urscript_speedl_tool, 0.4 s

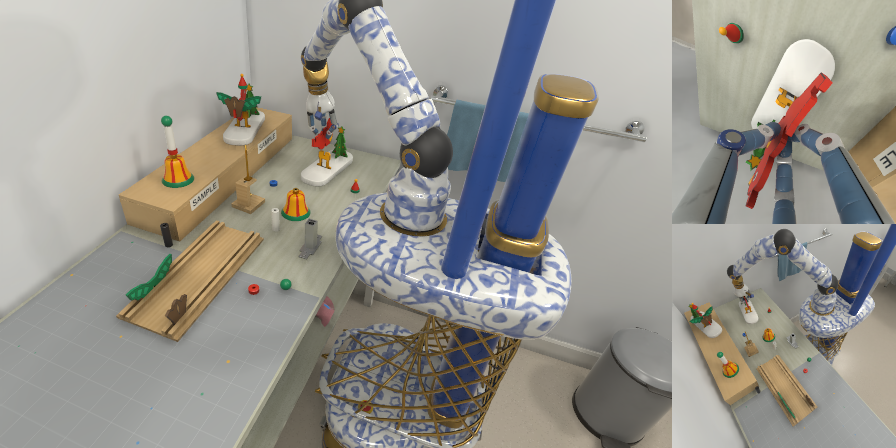R -3 624 1292, 15 98 10, -85 8 52, 3, tips 0 -13 147, 5 5 146, -7 5 146. Base. Camera 766, 3 61 79, 100 -6 0

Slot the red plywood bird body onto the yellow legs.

speedl(in_tool([0.003, 0.000, 0.024, 0.00, 0.00, -0.02]), a=5)
rq_move(255)
set_thumb([0.000, 0.000, 0.000])
set_index([0.000, 0.000, 0.000])
set_middle([0.000, 0.000, 0.000])
set_base([0.000, 0.000, 0.000])
